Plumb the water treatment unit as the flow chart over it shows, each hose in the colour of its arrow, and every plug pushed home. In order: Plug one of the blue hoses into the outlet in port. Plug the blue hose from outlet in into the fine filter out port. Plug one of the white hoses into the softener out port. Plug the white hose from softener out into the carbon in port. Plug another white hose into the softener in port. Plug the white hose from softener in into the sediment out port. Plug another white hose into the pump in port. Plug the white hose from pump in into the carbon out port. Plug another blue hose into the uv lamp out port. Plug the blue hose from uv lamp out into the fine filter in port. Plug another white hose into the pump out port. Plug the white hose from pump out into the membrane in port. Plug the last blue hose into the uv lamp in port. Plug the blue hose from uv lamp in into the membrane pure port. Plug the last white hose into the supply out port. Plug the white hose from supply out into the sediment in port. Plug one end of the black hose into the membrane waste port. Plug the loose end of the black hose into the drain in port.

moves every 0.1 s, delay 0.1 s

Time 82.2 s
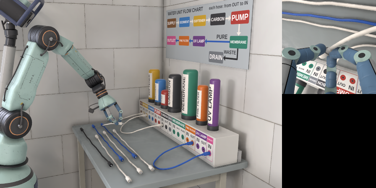C511 R468607608548586483514512598006t500486645i505507642m495508644e397502562

R508491556498481502500
R523497552498481502500
R535502545499480501500
R543506538499480501500
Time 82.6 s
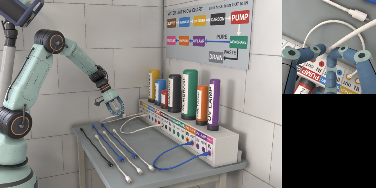C511 R473604631550587494485515598006t500486645i505507642m495508644e400506570

R548511534499480501500
R550518530499481500500
R548522525499482499500
R537521517499486499500
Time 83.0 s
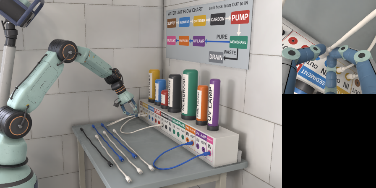C511 R493610646548587506458518589006t500486645i505507642m495508644e412517580

R526517509500491499500
R514510503
Rt500532478i472480472m531477466
Rt500527483i477483479m526479474
